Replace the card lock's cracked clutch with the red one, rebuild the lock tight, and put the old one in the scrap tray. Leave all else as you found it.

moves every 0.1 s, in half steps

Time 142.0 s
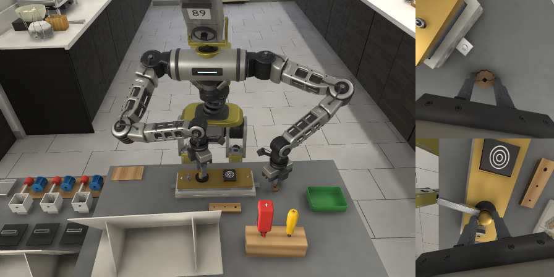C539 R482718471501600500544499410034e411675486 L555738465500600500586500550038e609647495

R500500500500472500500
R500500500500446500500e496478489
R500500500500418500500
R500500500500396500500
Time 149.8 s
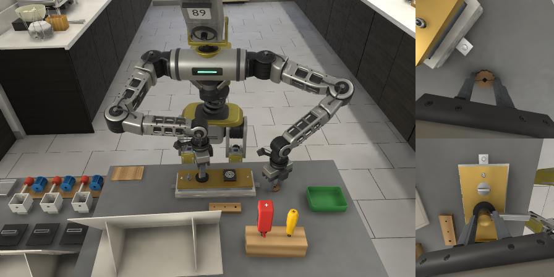C539 R481719471499600500468500595034e411655477 L555738465500600500586500550038e609647495

R499498498500386500500
R500500500500386500500e503476494
R500500500500386500500
R500500500500386500500
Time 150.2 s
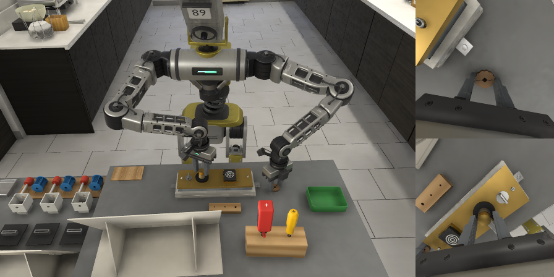C539 R481718471499600499407500538034e411650476 L555738465500600500586500550038e609647495

R500500500500386500500
R500500500500386500500
R502500499500386500500
R500500500500390500500e504478495
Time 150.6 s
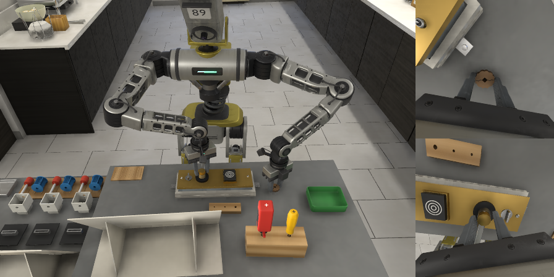C539 R482719471500600499411499455034e412647475 L555738465500600500586500550038e609647495

R500498500500406500500
R500500500500430500466
R500500500500462500500
R500500500500488500500
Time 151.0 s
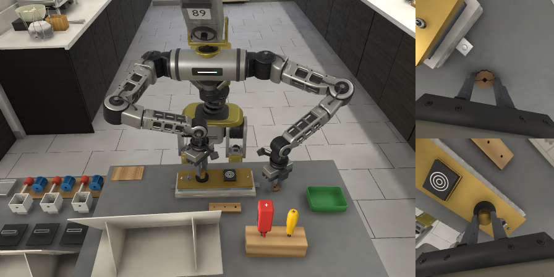C539 R482718471500600499438499421026e412644475 L555738465500600500586500550038e609647495

hold
hold
hold
R500500500500526500500
R500500500500556500500
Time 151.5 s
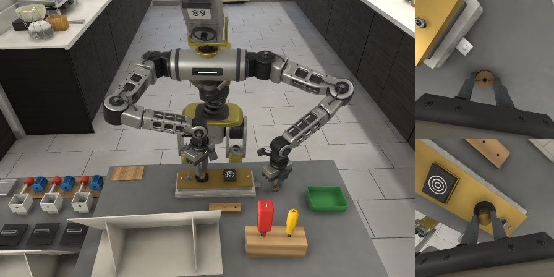C539 R482718471500600499428499430026e412645475 L555738465500600500586500550038e609647495

R500500500500584500500
R500500500500602500500
R500500500500610500500
R500500500500612500500e499514503
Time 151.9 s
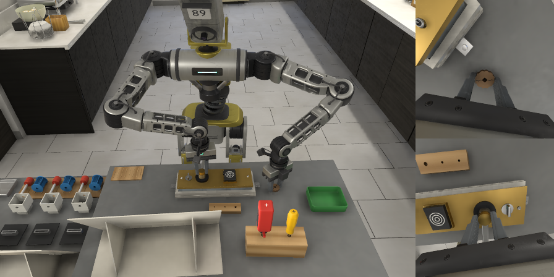C539 R482718471500600499400500500026e411648476 L555738465500600500586500550038e609647495

R497500499500614500500
R497500499500614500500
R498500501500614500500
R498500501501612502500e499512503
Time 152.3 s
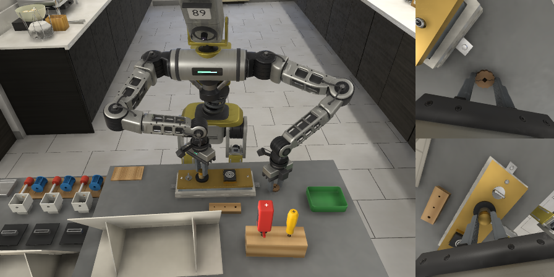C539 R482718471500600499434501575026e411652477 L555738465500600500586500550038e609647495

R498500501501612502500
R498500501501614502500
R498500501501614502500
R498500501503612501500
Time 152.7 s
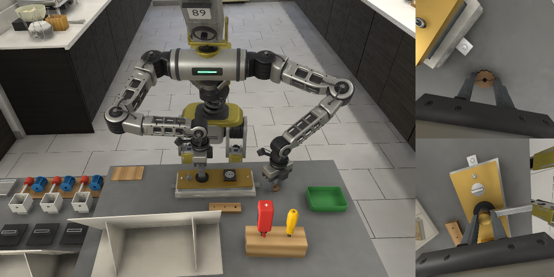C539 R482718471499600500514500599026e410656478 L555738465500600500586500550038e609647495

R498500501502612499500
R500500500500614500500
R500500500501614502500e501520506
R500500500500612500500
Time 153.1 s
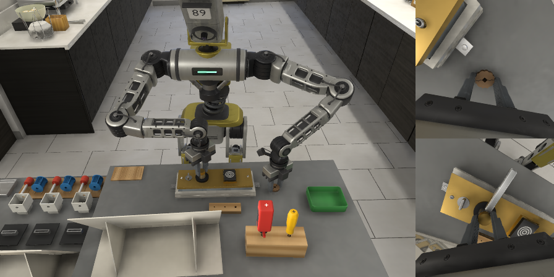C539 R482719471500600501584500555026e410662480 L555738465500600500586500550038e609647495

R500500500500612500500
R500500500500614500500
R500500500500614500500e501522511
R500500500500612500500
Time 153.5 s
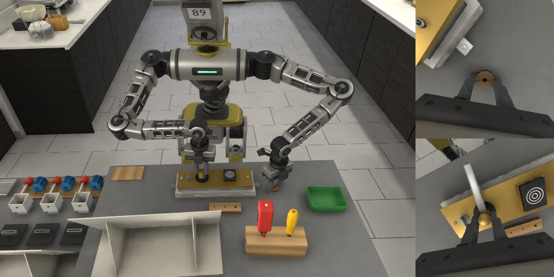C539 R482719471501600500596499473026e410667482 L555738465500600500586500550038e609647495

R500500500500612500500
R500500500500610500500
R500500500500592500500e503520510
R500500500500568500510
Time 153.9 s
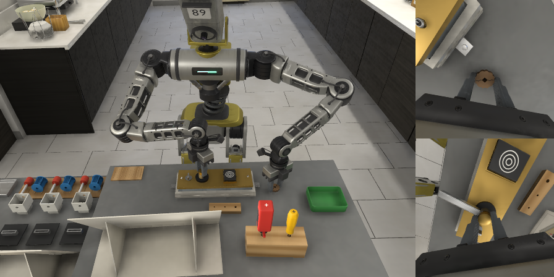C539 R482719471501600500553499415027e411673485 L555738465500600500586500550038e609647495

R500500500500538500508
hold
hold
R500500500500496500500
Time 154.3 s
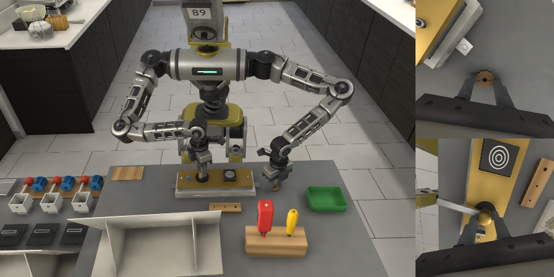C539 R482719471501600500543499410034e411674486 L555738465500600500586500550038e609647495

R500500500500474500500
R498500501501446502500
R498500501501416502500
R500500500500396500500
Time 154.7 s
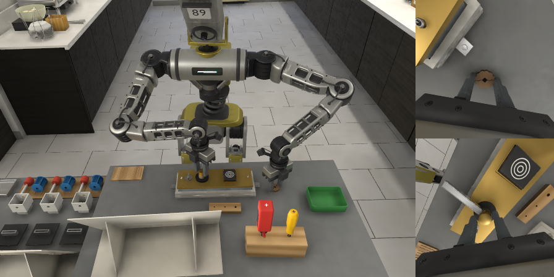C539 R482719471500600500580500440034e411671484 L555738465500600500586500550038e609647495

R500500500500388500500e496468484
R500500500500386500500
R500500500500386500500
R500500500500386500500
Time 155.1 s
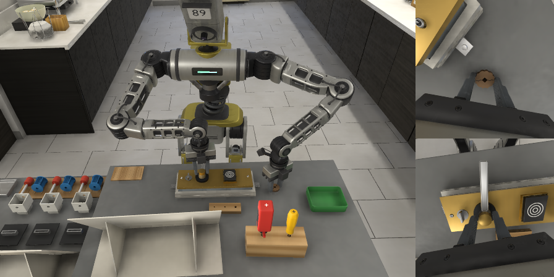C539 R481719471500600500598500522034e410665481 L555738465500600500586500550038e609647495

R500500500500386500500
R500500500500386500500e502468487
R500500500500386500500
R500500500501386502500
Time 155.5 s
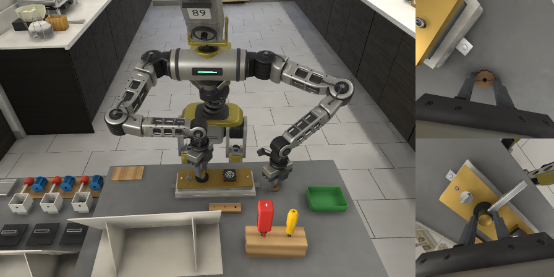C539 R481719471500600500547500588034e410659479 L555738465500600500586500550038e609647495

R500500500501386502500
R499500498500386500500
R500498500500386500500
R500500500500386500500
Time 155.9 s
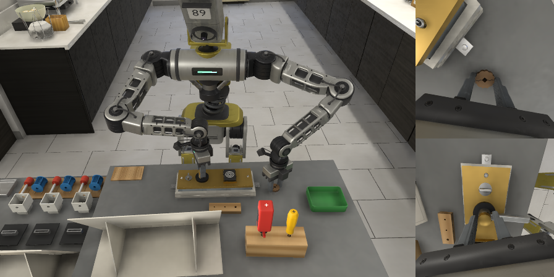C539 R482719471499600500463500593034e411655477 L555738465500600500586500550038e609647495

R502500499500386500500e501474493
R500500500500386500500
R500498500500386500500
R500500500500386500500
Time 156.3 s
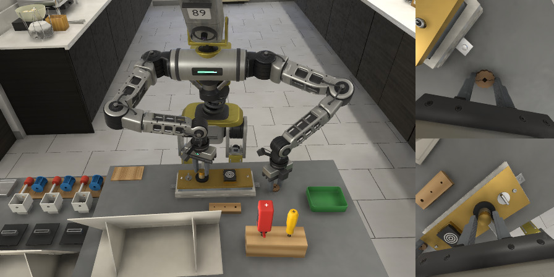C539 R482719471500600499405500532034e411650476 L555738465500600500586500550038e609647495

R500500500500386500500
R500500500500386500500
R500500500500386500500e504476495
R500500500500388500500
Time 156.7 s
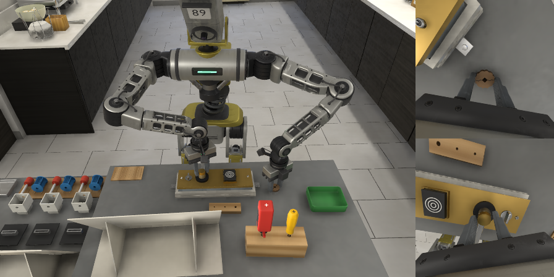C539 R482719471500600499414500449034e412646475 L555738465500600500586500550038e609647495

R500500500500406500500
R500500500500430500466
R500500500500462500500
R500500500500488500500
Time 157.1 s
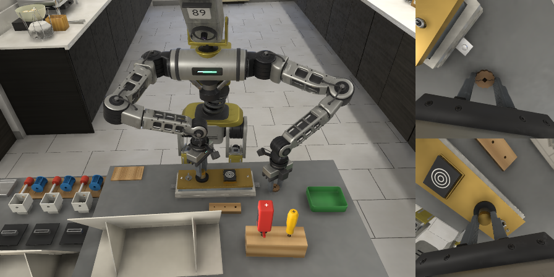C539 R482719471500600499443500418026e412644475 L555738465500600500586500550038e609647495

hold
hold
hold
R499500498500526500500
R499500498500556500500
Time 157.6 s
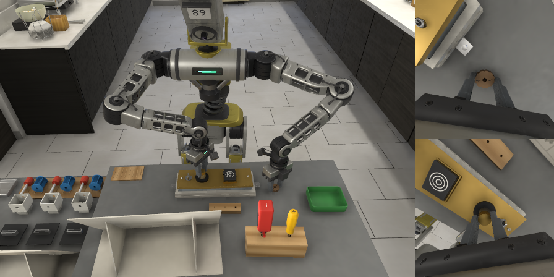C539 R482719471500600499433500426026e412644475 L555738465500600500586500550038e609647495

R500500500500582500500
R500500500500602500500
R500500500500610500500e501512502
R500500500500612500500
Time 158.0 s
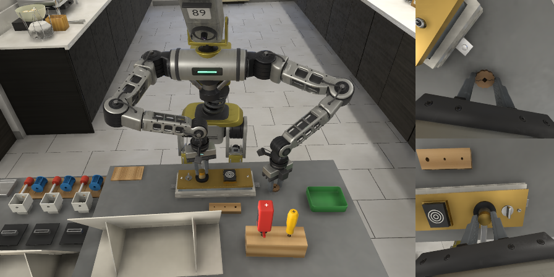C539 R482719471500600499400500493026e411647475 L555738465500600500586500550038e609647495

R500500500500612500500
R498500501500612500500
R498500501501612502500
R498500501501612502500
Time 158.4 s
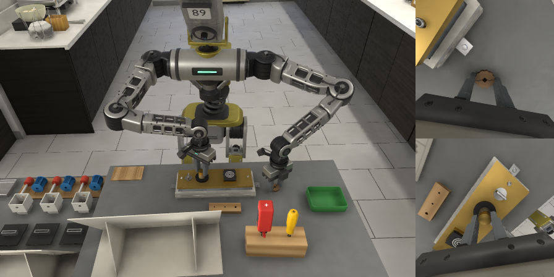C539 R482719471500600500429500570026e411652477 L555738465500600500586500550038e609647495

R498500501501612502500e499512503
R498498501501612502500
R498498501501612502500
R498498501501612502500
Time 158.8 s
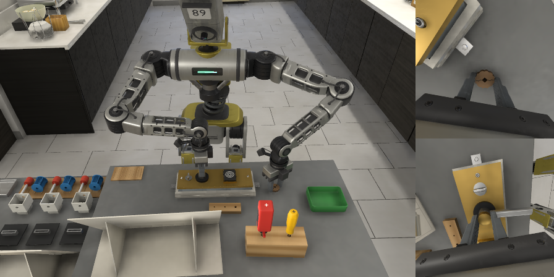C539 R482719471499600500505500600026e411656478 L555738465500600500586500550038e609647495

R498500501502612499500
R498500501502614499500
R500500500500612500500e499520507
R500500500501612502500
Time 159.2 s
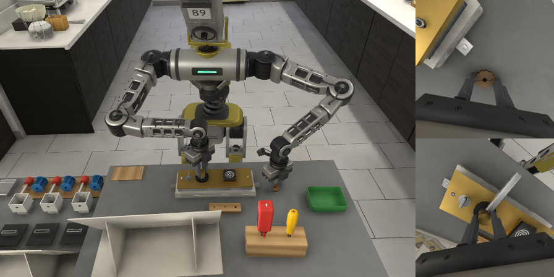C539 R482719471500600500578500562026e410661480 L555738465500600500586500550038e609647495

R500498500501612502500
R500498500500610500500
R500500500499600498500e498518508
R500500500500584500500
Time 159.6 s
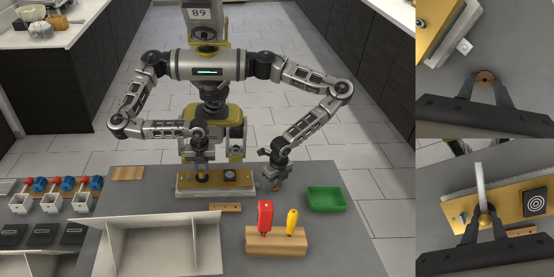C539 R482719471501600500600499491027e410666482 L555738465500600500586500550038e609647495

R500500500500570500500
R500500500500560500500
R500500500500546500500
R500500500500534500500
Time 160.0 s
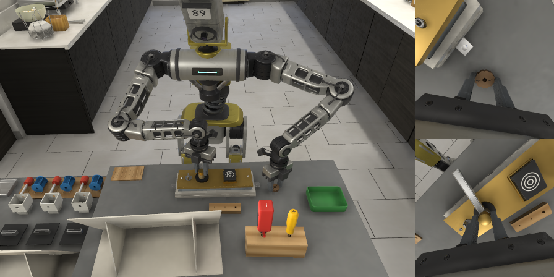C539 R482719471501600500589499454027e410669483 L555738465500600500586500550038e609647495

R500500500500520500500
hold
hold
R500500500500492500500 L502476499
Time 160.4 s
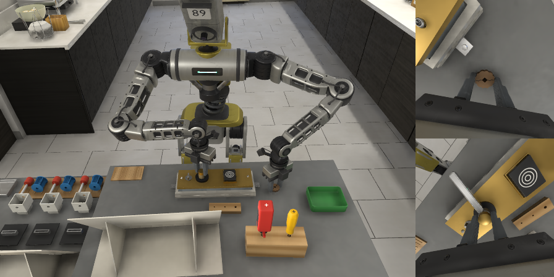C539 R482719471501600500586499449026e410669483 L555737465500600500586500550038e609647495

R500500500500482500500 L510452494
R500500500500478500500 L542450481
R500500500500478500514 L573460466500502500500
R500500500500486500500 L590470456
